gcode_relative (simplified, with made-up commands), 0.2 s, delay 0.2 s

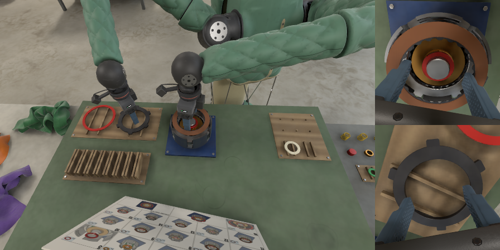R 328 -678 46, 0 0 -100, -93 -37 0, 69. L 459 -458 113, 0 0 -100, -86 50 0, 73. Camera 838 -536 629, -56 10 -82, 24 97 -5

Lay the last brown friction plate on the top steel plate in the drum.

T1 G91 G1 X-0.4 Y-0.4 Z-8.0
T2 G91 G1 X-0.2 Y-1.0 Z-11.2 A0.0 B0.0 C0.0 S74.9
